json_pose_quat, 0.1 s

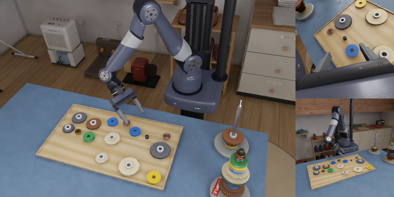R 400 -170 92, 32 63 -70, 89 -45 0, 85. Base. Camera 1192 248 1017, -67 -29 -68, -34 94 -6
{"arm": {"position": [0.400, -0.170, 0.092], "rotation": [0.202, -0.786, -0.484, -0.327], "gripper": 0.085}, "base": [0.000, 0.000, 0.000]}

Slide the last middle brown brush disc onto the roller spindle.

{"arm": {"position": [0.411, -0.233, 0.086], "rotation": [0.197, -0.791, -0.478, -0.328]}}
